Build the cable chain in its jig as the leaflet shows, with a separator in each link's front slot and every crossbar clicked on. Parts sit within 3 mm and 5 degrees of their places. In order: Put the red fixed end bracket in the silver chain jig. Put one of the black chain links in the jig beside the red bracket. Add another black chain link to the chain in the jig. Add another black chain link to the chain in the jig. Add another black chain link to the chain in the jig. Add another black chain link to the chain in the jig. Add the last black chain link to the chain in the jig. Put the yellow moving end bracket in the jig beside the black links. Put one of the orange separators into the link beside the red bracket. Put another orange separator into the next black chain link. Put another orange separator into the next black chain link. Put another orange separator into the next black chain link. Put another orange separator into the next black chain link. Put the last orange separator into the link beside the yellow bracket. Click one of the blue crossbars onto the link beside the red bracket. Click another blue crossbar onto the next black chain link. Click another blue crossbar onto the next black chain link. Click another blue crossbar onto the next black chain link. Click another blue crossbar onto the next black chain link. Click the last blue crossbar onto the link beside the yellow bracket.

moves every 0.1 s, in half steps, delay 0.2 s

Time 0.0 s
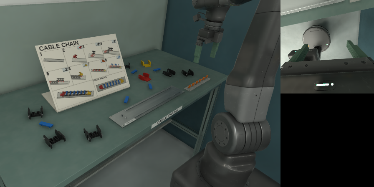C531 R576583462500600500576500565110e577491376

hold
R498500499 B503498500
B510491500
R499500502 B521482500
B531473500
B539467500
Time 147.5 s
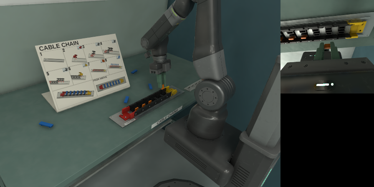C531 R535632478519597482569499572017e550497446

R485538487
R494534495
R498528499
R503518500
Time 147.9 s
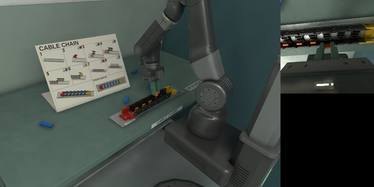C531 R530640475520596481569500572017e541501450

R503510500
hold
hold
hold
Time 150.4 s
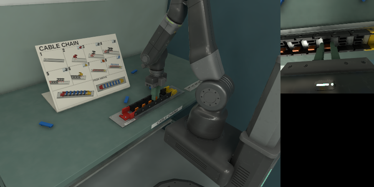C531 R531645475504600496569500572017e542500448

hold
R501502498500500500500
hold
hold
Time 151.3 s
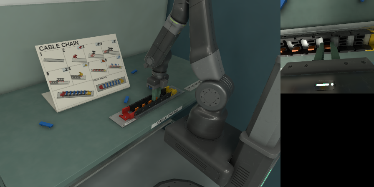C531 R531646475500600500569500572017e543500447

hold
hold
hold
hold
hold
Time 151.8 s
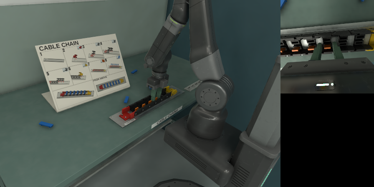C531 R531646475500600500569500572030e543500447

R503490500
R503480500
R504462501
R509450508
R525446521
R541450535
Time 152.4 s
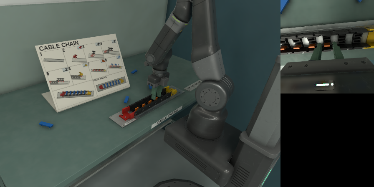C531 R532640475500600500569500572030e551496442

R560464553
R577478567
R586492578
R591498581
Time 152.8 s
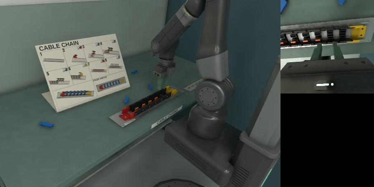C531 R542631484500600500569501572030e563493441

R594502581
R595500582
R594500584
R592502583
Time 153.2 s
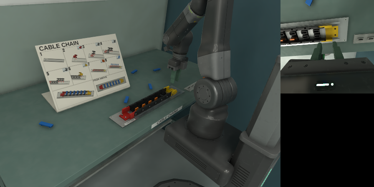C531 R561630501499600499569501572030e567495452

R594502581
R594502581
R594506581
R592512583
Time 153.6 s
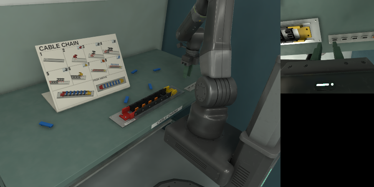C531 R580630519499600499569501572030e574499464

R588520579
R583526572
R569526561
R554522548
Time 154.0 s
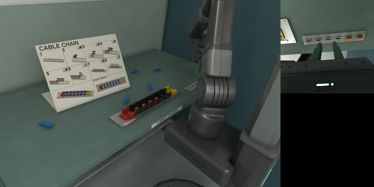C531 R600633536499600499569501572030e582507479

R537516531
R521510518
R509504508
hold
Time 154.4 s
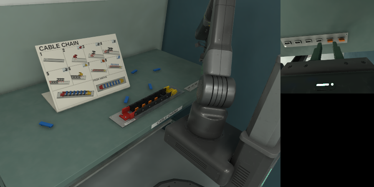C531 R610637546500600499569501572030e587512487

hold
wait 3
R498498496
hold
hold
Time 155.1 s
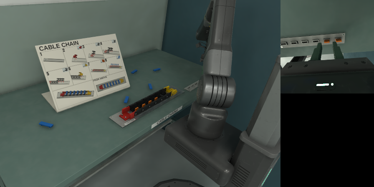C531 R611638547500600500569500572030e587512487

hold
R498504499
R498510499
R498518496
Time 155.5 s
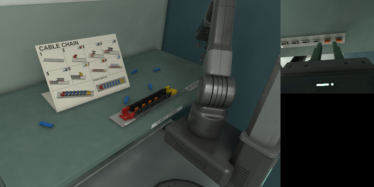C531 R611638546500600500569500572030e587512487

R498524496
R498526499
R498526499
R500522497
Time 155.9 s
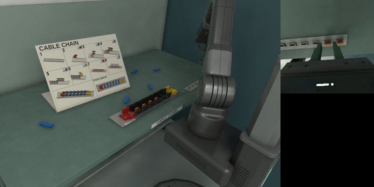C531 R610643546500600500569500572030e587515490

R500514497
R500506497
hold
hold
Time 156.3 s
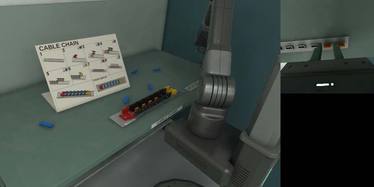C531 R610647546500600500569500572030e588516492

R500498497502498501470
hold
R500498497500500500500
hold
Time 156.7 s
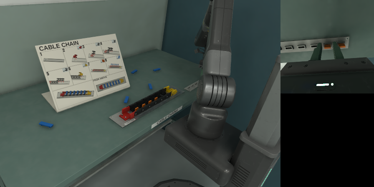C531 R610647546500600500569500573027e588516492

hold
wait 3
R498490499
R498478499
R497460495
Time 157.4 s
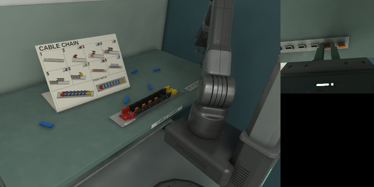C531 R610647546500600500569500572017e588516492

R491446489
R475442477498500499500
R455446460495500496500
R432458441495500493500
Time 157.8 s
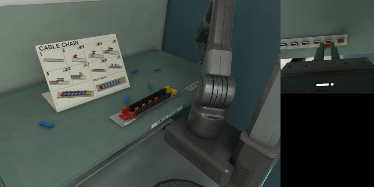C531 R609638545500600500569500572017e585510484

R415472427494500492500
R405486418492500494500
R402494415492500494500
R400498411491500492500
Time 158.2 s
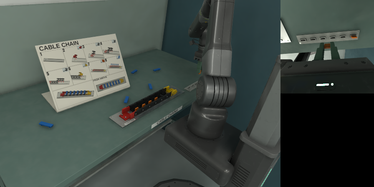C531 R594630532505600496569499572017e576502472

R400498411491500492500
R398500410491500492500
R397500411491500495500
R399500412491500495500
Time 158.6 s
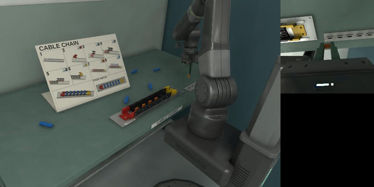C531 R573630513511599491569499572017e566498461

R400500414492502494500
R408504420492502494500
R420510430491500495500
R437520445493500496500
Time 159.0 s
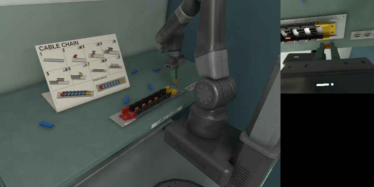C531 R552630495517597486569498572017e556497452

R452528460
R472536477497502500500
R488538490
R495534496
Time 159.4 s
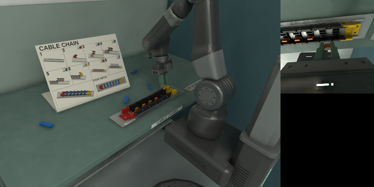C531 R539634484520596482569499572017e548499452

R500526497
R501518498
R501510498
R501504498
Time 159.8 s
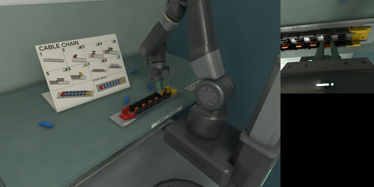C531 R538641483520596481569500572017e543502456

hold
hold
hold
hold
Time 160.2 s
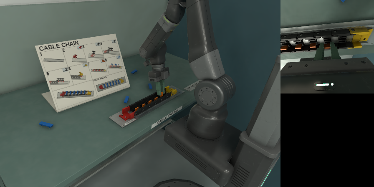C531 R538642483520596481569500572017e543503457

hold
R502500501
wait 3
R503500500
R504504498
R503506497
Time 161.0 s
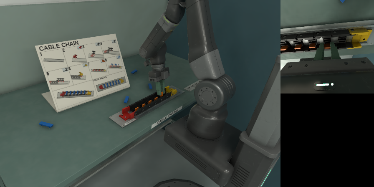C531 R539642483520596481569500572017e543503457

R501506498500498500500
R500504500
R499502502
R497502503502500501500
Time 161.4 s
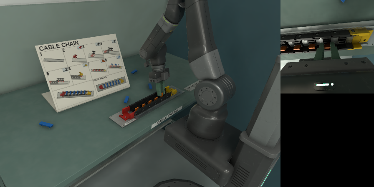C531 R539644483520596481569500573017e542504458

R499502502505500504500
R500500500508500509500
R500502500514500514500
R501502498519500518500
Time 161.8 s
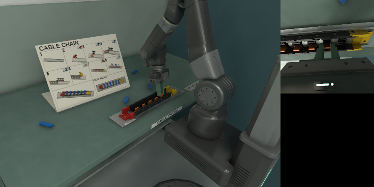C531 R539644484517597484569500573017e543503457

R501504498519500518500
R503506497516500516500
R503506497514500514500
R503504497508500509500
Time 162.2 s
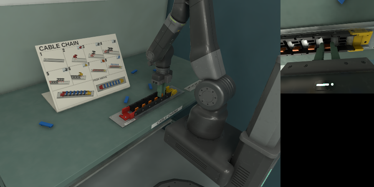C531 R539645483504600497569500572017e546500453

hold
hold
R500500500500500500500
hold
